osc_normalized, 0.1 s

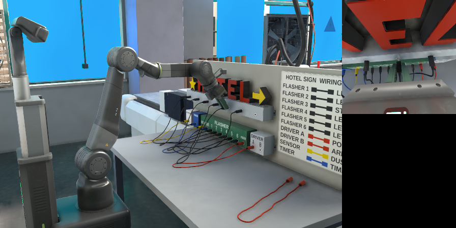R 705 -2 1079, 58 0 -82, 0 -100 0, 12. Base. Camera -210 -1261 1383, 44 87 -21, 89 -45 -2

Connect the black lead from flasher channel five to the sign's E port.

[0.029, 0.005, 0.006, 0.000, 0.000, 0.000, 1.00, 0.000, 0.000, 0.000]
